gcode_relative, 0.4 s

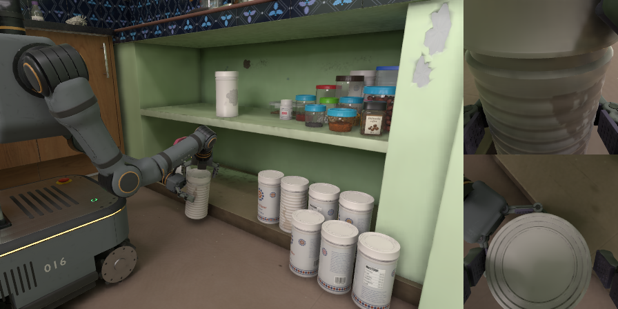R 569 -103 206, 30 50 -81, 77 -63 -10, 106. L 567 -102 125, 26 -92 -29, -97 -26 -4, 91. Camera -163 -921 599, 72 63 -27, 66 -75 0

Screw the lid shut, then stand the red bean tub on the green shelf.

T1 G91 G1 X-1.8 Y-2.6 Z-2.4 A-10.7 B9.1 C0.6 S106.0
T2 G91 G1 X0.0 Y-0.1 Z0.0 A0.0 B0.0 C0.0 S81.4
